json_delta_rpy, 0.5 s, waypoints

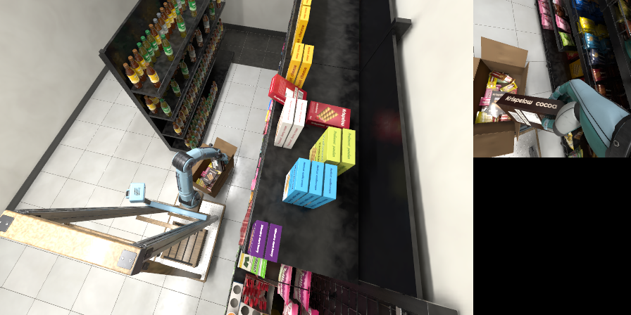R 640 -194 755, -28 22 -93, 66 -66 -36, 30, tips 15 21 124, 21 66 125, 4 66 125, -13 66 121, -28 79 109. Camera 46 -499 2352, 38 10 -92, 24 -97 -1

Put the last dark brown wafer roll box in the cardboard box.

{"arm": {"position": {"x": 47.1, "y": 75.2, "z": -178.3}, "rotation": {"roll": 6.6, "pitch": 23.5, "yaw": 17.7}, "grip": 0.16, "thumb": {"thumb_x": -0.9, "thumb_y": 14.1, "thumb_z": -3.0}, "index": {"index_x": 0.4, "index_y": -6.8, "index_z": -1.6}, "middle": {"middle_x": 0.3, "middle_y": -5.1, "middle_z": -1.5}, "ring": {"ring_x": 0.2, "ring_y": -2.7, "ring_z": -0.8}, "little": {"little_x": 0.1, "little_y": 0.2, "little_z": 0.0}}}
